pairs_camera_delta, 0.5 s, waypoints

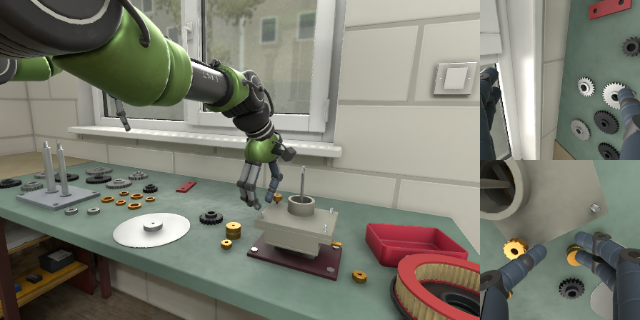R 49 86 583, -1 98 21, -74 13 -66, 31, tips 0 -24 145, 12 24 147, -12 24 147. L -350 -169 899, 27 58 77, -33 81 -49, 126, tips 0 75 145, 12 -74 147, -12 -74 147. Base. Camera 315, 2 -98 -21

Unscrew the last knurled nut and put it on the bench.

R: position x=+31 y=-2 z=+13 rotation rx=-0.1 ry=+0.1 rz=+0.2 grip=+2 thumb thumb_x=+0 thumb_y=-3 thumb_z=+0 index index_x=+0 index_y=+0 index_z=+0 middle middle_x=+0 middle_y=+0 middle_z=+0 | L: position x=+2 y=+0 z=+1 rotation rx=+0.0 ry=+0.0 rz=+0.1 | base forward=+0 left=+0 turn_left=+0.0
